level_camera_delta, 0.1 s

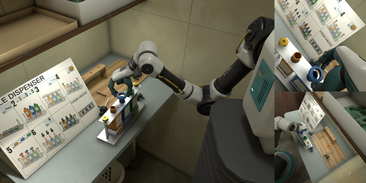R -67 640 771, 0 100 -2, -98 0 17, 35, tips 15 20 125, 24 71 126, 6 70 125, -10 43 56, -22 42 51. Base. Camera 808, 0 63 77, 100 0 0

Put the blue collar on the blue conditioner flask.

R501503500500500500485t501513498i499492498m500495499r500500500l501499501 B500500500
